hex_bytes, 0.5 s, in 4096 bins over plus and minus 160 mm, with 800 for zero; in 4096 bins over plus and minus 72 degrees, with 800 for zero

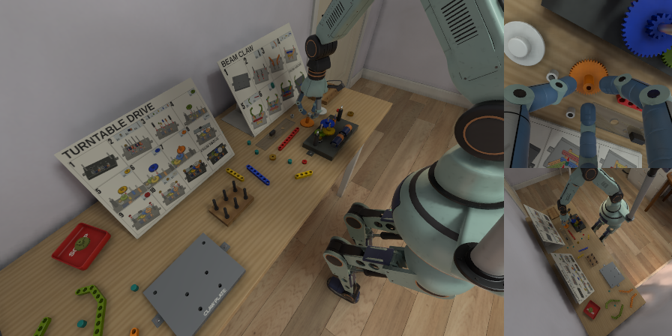R 194 578 769, 0 100 0, -69 0 -73, 28, tips 0 -22 146, 19 11 146, -19 11 146. Base. Camera 1355, -5 76 65, 100 6 0

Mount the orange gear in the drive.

7BB8379198008007FDCAF8007F480681480F80D7F080580D800800800
